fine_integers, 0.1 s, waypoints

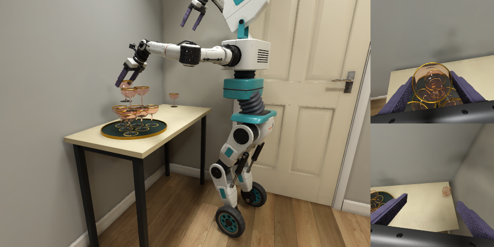R 458 60 1384, 59 7 -80, 7 -100 -4, 128. L 498 587 1021, 64 19 -74, 28 -96 0, 88. Base. Camera -525 1229 1114, 63 -73 -28, -76 -66 0
45779,5953,138422,-29282,-864,-9621,12800,49845,58732,102071,-28117,-3966,-10800,8845,0,0,0

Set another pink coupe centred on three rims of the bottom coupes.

45766,5988,138474,-29245,-859,-9625,12800,50051,58803,98605,-28111,-3961,-10813,8348,-41,7,-4
